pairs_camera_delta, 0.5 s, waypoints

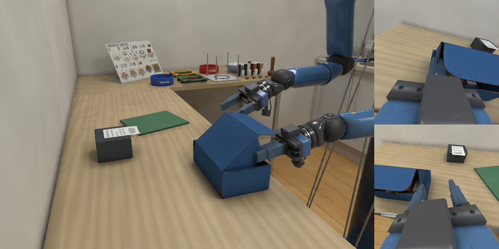R 144 -46 940, -84 50 -22, -48 -48 74, 60. L 183 78 722, -93 30 -23, -33 -36 87, 2. Base. Camera 432, -1 -94 -35

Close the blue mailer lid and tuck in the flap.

R: position x=-2 y=-40 z=-25 rotation rx=+22.4 ry=-15.5 rz=-9.6 | L: position x=+0 y=-1 z=+0 rotation rx=-0.1 ry=-0.2 rz=+0.3 grip=-2 | base forward=+0 left=+0 turn_left=+0.0
